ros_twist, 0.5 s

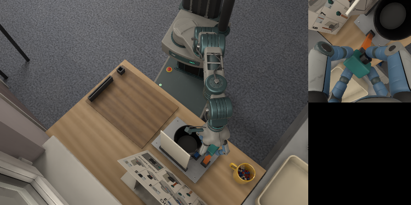R 624 362 296, 20 12 -97, -94 29 -16, 43, tips 0 -30 157, 30 0 157, 0 33 157, -30 0 157. Base. Camera 967 345 1405, -34 -23 -91, -46 89 -5

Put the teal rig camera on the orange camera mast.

twist: {linear: {x: 0.001, y: 0.000, z: 0.000}, angular: {x: 0.00, y: 0.00, z: 0.00}}
gripper: {position: 0.068}
thumb: {thumb_x: 0.000, thumb_y: -0.038, thumb_z: 0.005}
index: {index_x: 0.053, index_y: -0.001, index_z: 0.010}
middle: {middle_x: -0.001, middle_y: 0.049, middle_z: 0.009}
ring: {ring_x: -0.049, ring_y: -0.001, ring_z: 0.009}
cmd_vel: {linear: {x: 0.000, y: 0.000}, angular: {z: 0.000}}
